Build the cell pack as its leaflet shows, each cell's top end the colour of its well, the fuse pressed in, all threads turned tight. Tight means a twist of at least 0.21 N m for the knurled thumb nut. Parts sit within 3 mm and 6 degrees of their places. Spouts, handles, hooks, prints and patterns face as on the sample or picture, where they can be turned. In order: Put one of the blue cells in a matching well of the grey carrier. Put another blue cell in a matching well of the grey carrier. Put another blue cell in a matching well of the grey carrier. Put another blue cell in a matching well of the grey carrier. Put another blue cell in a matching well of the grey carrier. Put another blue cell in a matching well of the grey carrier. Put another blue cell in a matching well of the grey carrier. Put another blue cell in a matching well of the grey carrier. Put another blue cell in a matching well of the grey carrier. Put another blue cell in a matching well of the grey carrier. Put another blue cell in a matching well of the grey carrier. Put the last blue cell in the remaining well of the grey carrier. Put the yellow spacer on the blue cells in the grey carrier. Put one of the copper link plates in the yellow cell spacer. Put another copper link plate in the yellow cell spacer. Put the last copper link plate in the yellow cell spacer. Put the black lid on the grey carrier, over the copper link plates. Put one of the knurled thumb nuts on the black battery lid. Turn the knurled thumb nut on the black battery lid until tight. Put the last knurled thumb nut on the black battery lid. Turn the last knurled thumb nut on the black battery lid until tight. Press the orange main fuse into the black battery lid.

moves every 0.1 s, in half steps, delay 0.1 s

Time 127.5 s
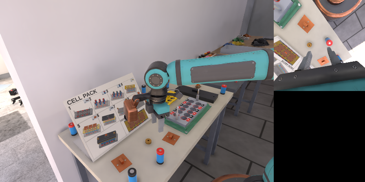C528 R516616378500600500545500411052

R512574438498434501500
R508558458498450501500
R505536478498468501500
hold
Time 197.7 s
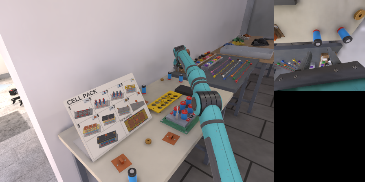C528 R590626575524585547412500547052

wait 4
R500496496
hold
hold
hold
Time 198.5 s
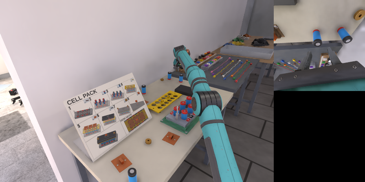C528 R590627575524585547412500547052

R500514496
R501534493
R501548493
R499548494
R501540497
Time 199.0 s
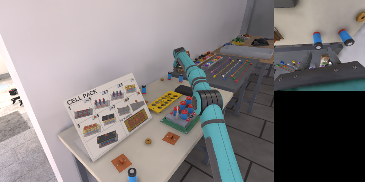C528 R590632574525585547412500547052

R501526497
R501512497
hold
hold
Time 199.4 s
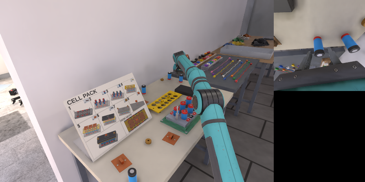C528 R590637574524585547412500547052

R501498497500500500460
R501498497500500500460
R501496497500500500460
R501496497500500500490
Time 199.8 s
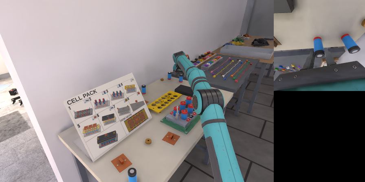C528 R590638574524585547412500547031

R501496497500500500490
R501496497500500500490
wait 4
R507486479
R514474455500502500500
R521460421500504500500
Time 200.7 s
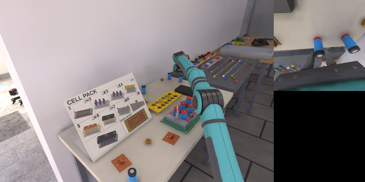C528 R590638574525585546412500547031

R523452393500508500500
R518452373500510500500
R512454365500512500500
R502458363500512500500
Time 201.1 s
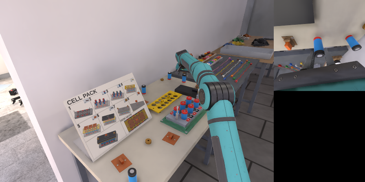C528 R593630556527585546414500551031

R495462362500514500500
R490464362498514501500
R487464361498514501500
R484464363498512501500
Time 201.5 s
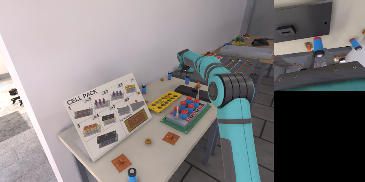C528 R592624533530585544418500557031

R481464362500510500500
R479464363499510498500
R479464363499510498500
R480464365498510501500
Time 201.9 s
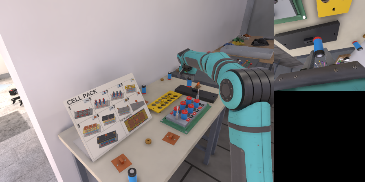C528 R588619509533585542422500562031

R480466365498508501500
R481466367498508501500
R481470376500508500500
R486486404
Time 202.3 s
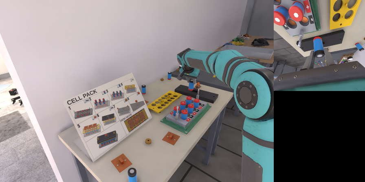C528 R585614490535585540425500566031

R491502437
R497510470
R498504487
hold
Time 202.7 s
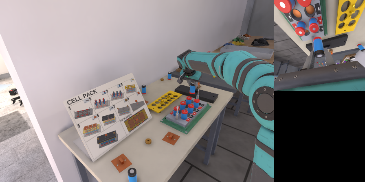C528 R583614477536585539427500568031

hold
hold
R501516497
R501538497
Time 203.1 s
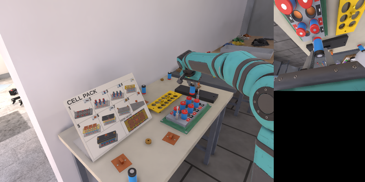C528 R583614476536585539427500568031

R501560497
R501568497
R501560497
R501546497
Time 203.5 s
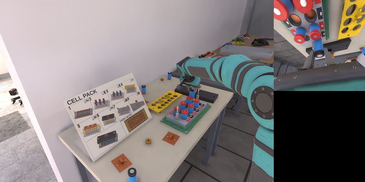C528 R583626477536585539426500568031

R501534497
R503528496
R501528497
R501522497
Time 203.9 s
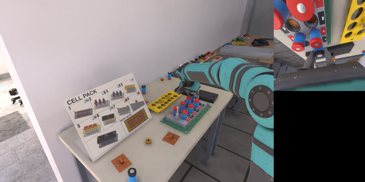C528 R583632476536585539426500568031

R501514497
R501506497
hold
hold
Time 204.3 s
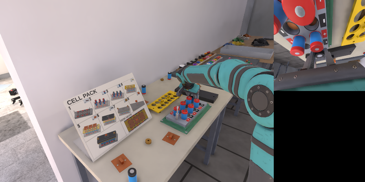C528 R583634476536585539426500568031

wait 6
R502498499500500500510
R502498499500500500509
hold
hold
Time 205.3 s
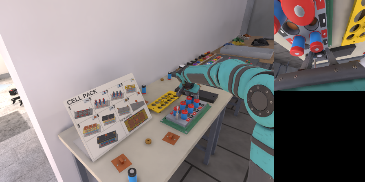C528 R583634477536585539426500568040

R501486497
R501466497
R499438498
R499414498498502501500
R474412502492504506500
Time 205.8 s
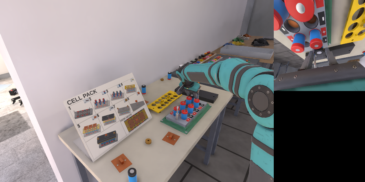C528 R583628477536585539427500568040

R432428507483508515500
R388456513475510526512
R364476518470512530500
R355488518468512534500
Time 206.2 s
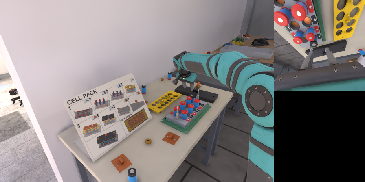C528 R571617478529591529430500571052

R353492519468512534500
R351494520468512536500
R351496520468512536500
R351496520471512536500
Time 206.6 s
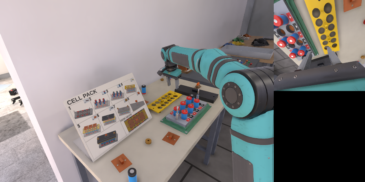C528 R549616482514598512434500575052

R351498520471512536500
R351498518471512536500
R351500520472512538500
R350500521474512537500
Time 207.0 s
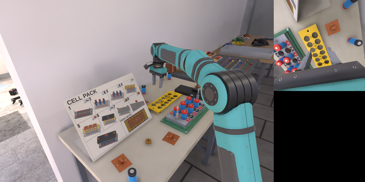C528 R521616486491599493440500580052

R350502522477512534500
R353506523480510528500
R356514524486508520500
R363524525493504512500
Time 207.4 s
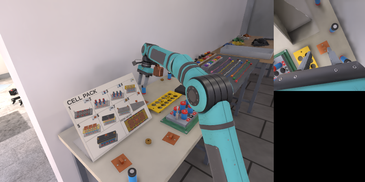C528 R496617491473594481446501584052

R369534524497502508500
R393542519
R428546513
R462536505
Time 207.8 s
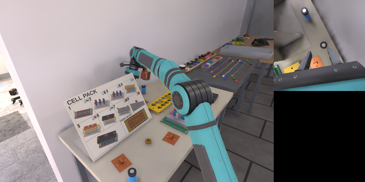C528 R476622495469593480446500584052

R485520501
hold
R501498497
hold
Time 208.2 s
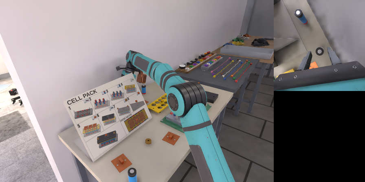C528 R471627496468593480447500585052

hold
R503516496
R502534495
R502548495
R501546497
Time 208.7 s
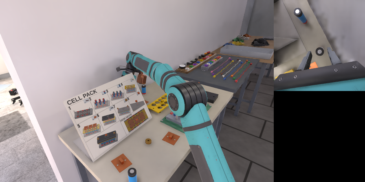C528 R472630495468593480447500585052

R501538497
R501526497
R501514497
hold
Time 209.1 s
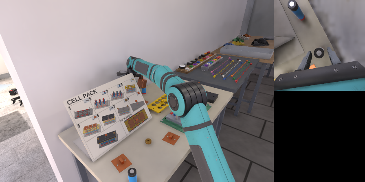C528 R471638495468593480447500585052

hold
R501496497500500500460
R501496497500500500460
R501496497500500500460
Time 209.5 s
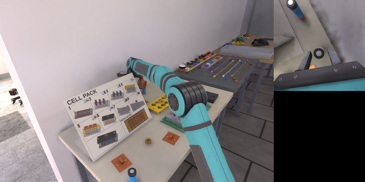C528 R471638495468593480447500585039

R501496497500500500469
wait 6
R519486488500488500500
R537476480502476499500
R563468469502456499500
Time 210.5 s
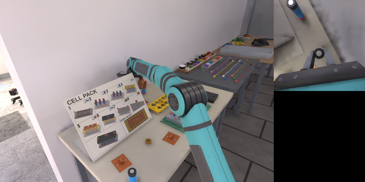C528 R473638495469593479444500583031

R575466463504442498500
R586472462501432497500
R588474466501428497500
R582476473501432497500
